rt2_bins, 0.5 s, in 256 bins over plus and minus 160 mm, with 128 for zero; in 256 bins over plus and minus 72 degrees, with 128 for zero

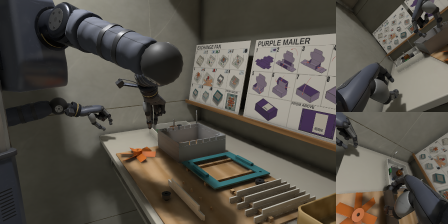R 363 -267 923, 0 -1 -100, 92 39 0, 42, tips 15 18 125, 24 75 125, 7 75 126, -10 40 66, -22 39 60. L 369 -5 880, 47 -24 -85, -75 39 -53, 12, tips 15 -28 124, 15 -65 125, 6 -44 74, -10 -40 66, -21 -40 59. Base. Camera -427 -875 1189, 81 54 -22, 55 -83 -3

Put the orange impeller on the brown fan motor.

0 75 141 82 128 128 137 142 128 128 128 128 128 128 128 128 128 128 128 128 128 128 128 128 128 128 128 128 128 226 128 128 128 128 128 128 128 128 128 128 128 128 128 128 128 128 128 128
